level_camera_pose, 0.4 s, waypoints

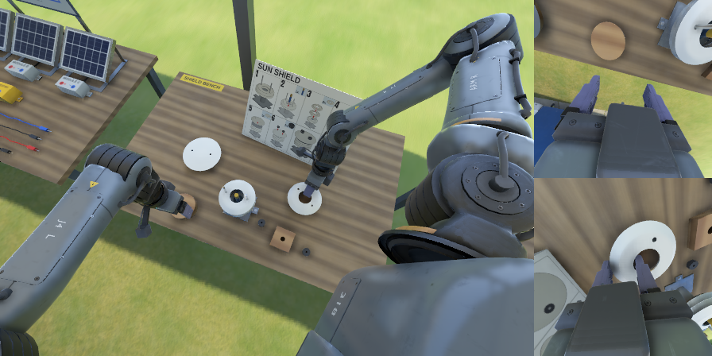R 159 772 284, -11 98 -17, -54 -21 -82, 43. L -271 647 173, 0 100 0, 97 0 -26, 80. Camera 829, 0 92 39, 100 0 0
R540693321489598483446479418043 L432662293500600500597500474080

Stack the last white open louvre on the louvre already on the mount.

R539688321489598483447479418038
